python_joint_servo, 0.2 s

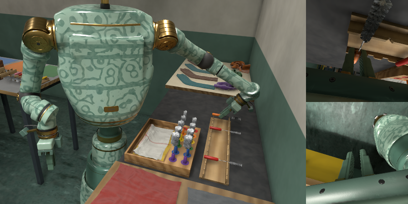R joints -19 20 -13 134 147 123 75, 247 -237 46, 13 -1 -99, -99 9 -13, 15. L joints -39 54 34 58 121 -125 48, 15 621 45, -33 -49 -81, 83 -55 -1, 13. Torso joints 405. Base. Camera 987 -77 646, -86 26 -43, 27 96 5
right.servo_j([-0.336, 0.345, -0.220, 2.334, 2.561, 2.140, 1.312])
right.gripper.move(0.015)
left.servo_j([-0.682, 0.938, 0.596, 1.014, 2.113, -2.185, 0.846])
left.gripper.move(0.013)
torso.move(0.405)
base.move(0.000, 0.000, 0.000)

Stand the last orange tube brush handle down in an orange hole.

left.servo_j([-0.752, 0.952, 0.636, 1.069, 2.171, -2.206, 0.888])
left.gripper.move(0.009)
base.move(0.000, 0.000, -0.001)
